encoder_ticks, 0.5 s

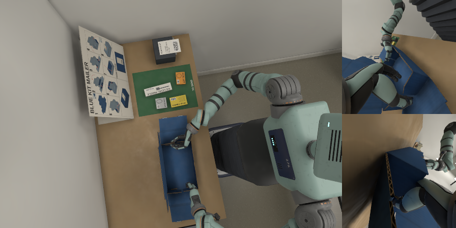R joints 8 30 -28 113 37 -30 -68, 481 -119 57, 93 -1 -36, 2 100 3, 0, tips 14 33 104, 18 42 105, 2 43 105. L joints 34 43 -31 108 98 -84 -24, 441 127 84, 22 -3 -98, 1 100 -3, 50, tips 12 -8 104, 17 -70 106, 3 -71 105. Torso joints 313. Base. Camera 516 -93 1209, -5 -15 -99, -98 18 2
2144,2393,1726,3328,2465,1708,1276,0,14,33,104,18,42,105,2,43,105,2440,2538,1698,3273,3167,1096,1772,50,12,-8,104,17,-70,106,3,-71,105,313,0,0,2048

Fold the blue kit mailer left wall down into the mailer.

2142,2392,1723,3320,2456,1725,1264,0,21,63,87,15,20,94,3,37,102,2401,2615,1858,3110,3540,1027,1570,50,12,-8,104,17,-71,105,3,-70,105,312,0,0,2048
